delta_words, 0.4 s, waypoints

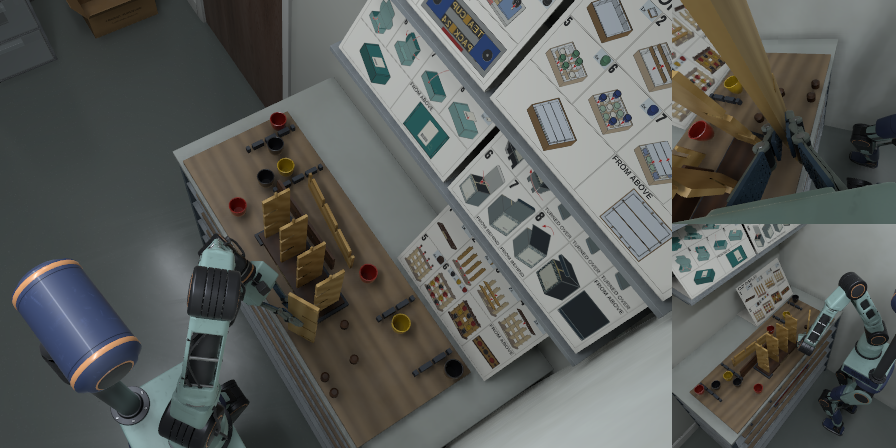R 11 1590 483, 69 63 -37, -48 1 -88, 7. Base. Camera 1744, 6 90 43, 100 -7 0

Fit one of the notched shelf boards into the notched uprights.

R left 13 up 25 near 3 tipnear 5 ccw 2 close 7 B500500500
